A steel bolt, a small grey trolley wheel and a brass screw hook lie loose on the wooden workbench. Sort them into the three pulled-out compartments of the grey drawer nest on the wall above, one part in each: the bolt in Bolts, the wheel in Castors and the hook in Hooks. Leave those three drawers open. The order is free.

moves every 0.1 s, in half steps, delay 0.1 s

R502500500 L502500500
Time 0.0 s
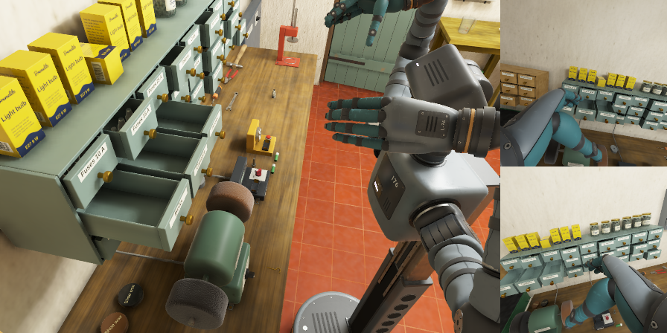C544 R562579449442565451425481564096t515488623i521606624m504606625r487607622l472604602e626610489 L549579361463557573592533521096t515512623i521394624m504394625r487393622l472396602e582613289

Rm500498500
Ri498500500m500481499r500489501l500498501
Ri496500500m500456485r500458494l502476507
Ri495500500m502444462r502436467l506446496
Ri496500500m502457456r503447447l507438468
Rm502480467r502474452l504460454
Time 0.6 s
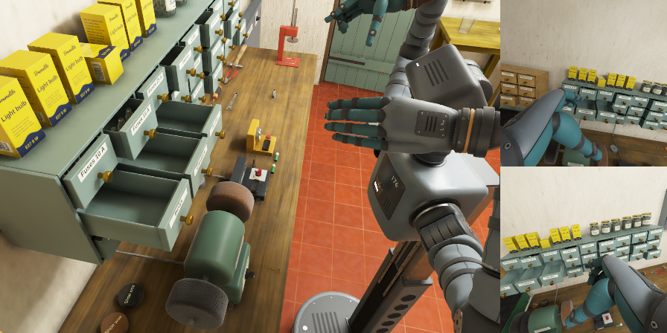C544 R562579449442565451425481564077t515488623i517605624m505554601r488552605l475565607e626610489 L549579361463557573592533521096t515512623i521394624m504394625r487393622l472396602e582613289

Rl502486464
Rm500498493l501500485
Ri500497501m500500495r500501497l501500493
R490508504t500506501i500489501
R469520511500500502500t500511502i500484500
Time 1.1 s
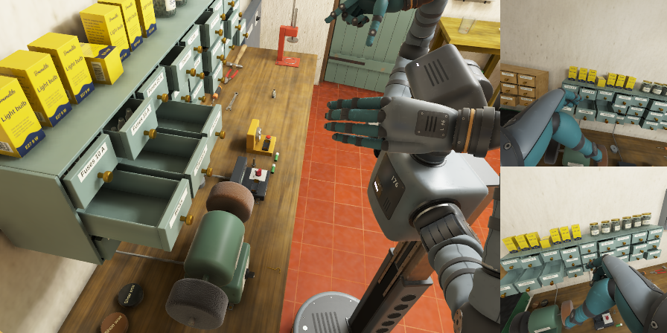C544 R562580450442565451425481564071t515488623i515604624m506543575r490540567l479539561e626610489 L549579361463557573592533521096t515512623i521394624m504394625r487393622l472396602e582613289

R447532521t500512501i500486496
R431542527500502502500t500511500i500488489
R424550531502502502500t500510494i501488484
R420556533502502502500t500511487i501489487
R421560535502504500500t501512483i501490492
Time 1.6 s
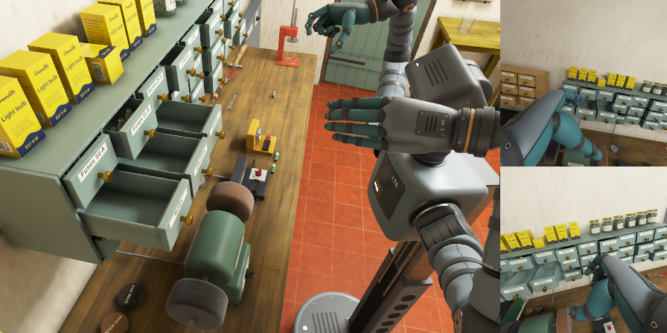C544 R544591456441565452426480564040t515506622i516579612m506544574r490540566l479539559e618617496 L549579361463557573592533521096t515512623i521394624m504394625r487393622l472396602e582613289

R425562536502504500500t501510487i501491498
R435562537500504500500t501511493i500495500
R445558535500504502500t500510497i500495500
R452554532502504502500t500503499i501496499
R462546526502504500500t499498500i500498500e380586497
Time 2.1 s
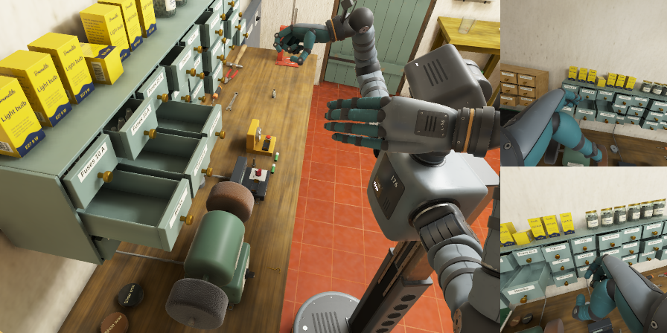C544 R525607467439565454428479566019t517523607i517569608m506544574r490540566l479539559e602633503 L549579361463557573592533521096t515512623i521394624m504394625r487393622l472396602e582613289

R469542521t501500500e402576485 Le498502500
R473542523500504498500t501504500
R476548528e467560483
R471562535500504500500t500503499i501496499e478576479
R465578544500506500500t501509497i502490496m500500497r500500498l500501498e479592469
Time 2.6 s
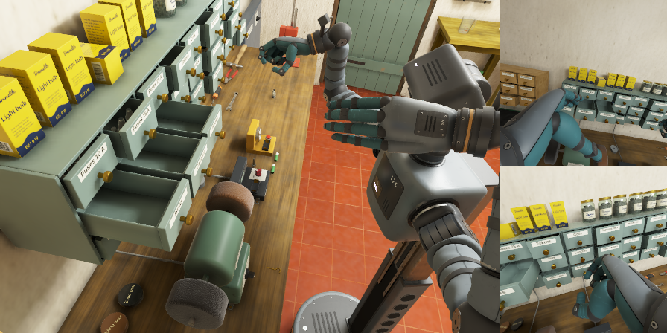C544 R515620474439565456429480568015t517525606i517568608m506544574r490540566l479539559e579654500 L549579361463557573592533521096t515512623i521394624m504394625r487393622l472396602e582613289

R465588546500508498500t500501500i500501500m500500501r500500501l500501500
R469592544502508498500m500500501r500500501
R476596540502508498500i499506502
R484598539502508500500
R491598534502508500500
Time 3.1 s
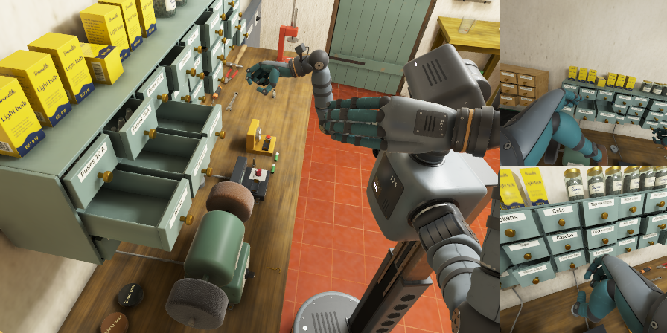C544 R506646487437566459434481572014t517527606i517567608m506543574r490540566l478540559e578679490 L548579361463557573592533521096t515512623i521394624m504394625r487393622l472396602e582613289

R495600531504508497500
R499602529504508497500
R501602528504510497500
R504602526505510495500
R508600525505508493500
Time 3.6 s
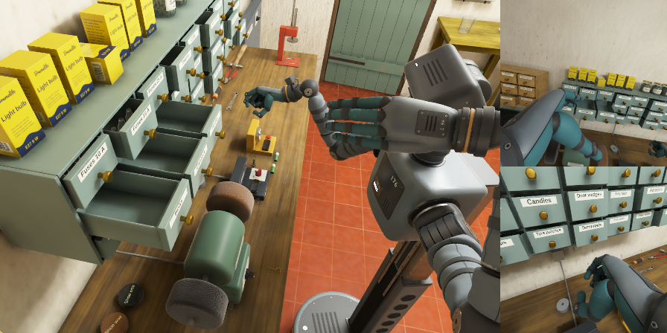C544 R505674496435568467439480577014t517527606i518567608m506544574r490540566l478540559e589698476 L549579361463557573592533521096t515512623i521394624m504394625r487393622l472396602e582613289

R510602525504506489500
R512602526504506487500
R514602526506506485500
R514600524507504483500
R514598526507502481500
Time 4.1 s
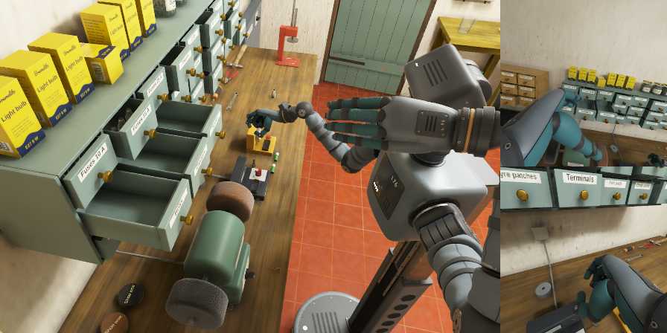C544 R508703504442577474441483579014t517526606i518567608m506544574r490540566l478540559e599704467 L549579361463557573592533521096t515512623i521394624m504394625r487393622l472396602e582613289

R516596526507502479500
R516588524506502477500
R513580520506500477500
R511570518507500479500
R510562515505500481500
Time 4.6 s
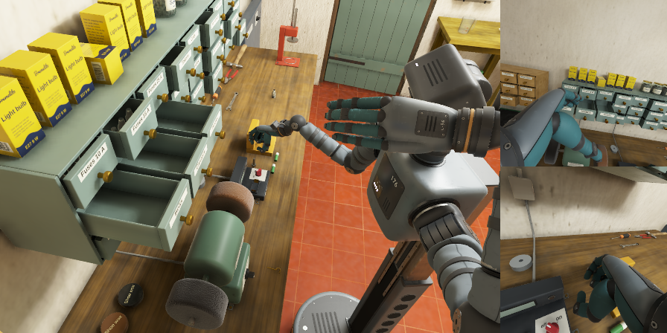C544 R512729511460589479439491579014t517526606i518567608m506544574r490540566l478540559e601705466 L549579361463557573592533521096t515512623i521394624m504394625r487393622l472396602e582613289

R508550511504498485500
R505538507502498489500
R503520504
R502506500
hold
